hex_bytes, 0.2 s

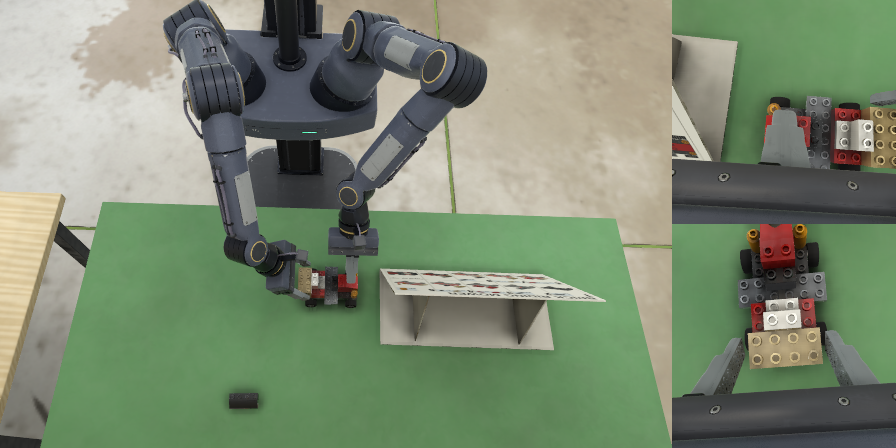R -42 1143 405, 51 86 0, -1 1 -100, 75. L 69 1114 402, -1 81 -59, -100 0 1, 0. Base. Camera 1214, 3 90 44, 100 -3 0

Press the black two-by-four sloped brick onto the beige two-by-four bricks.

8297FD7AF7FA7FD80E52680F7FE7BB800800800FFF800800800
